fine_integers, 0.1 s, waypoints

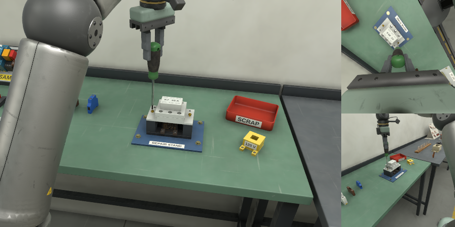R 575 -125 243, 1 0 -100, -81 59 -1, 31. Camera -161 -262 535, 84 9 -54, 14 -99 4
57506,-12541,24337,-14282,27943,-69,3094

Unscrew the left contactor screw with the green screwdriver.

57600,-12438,24397,-3240,31237,-60,2214
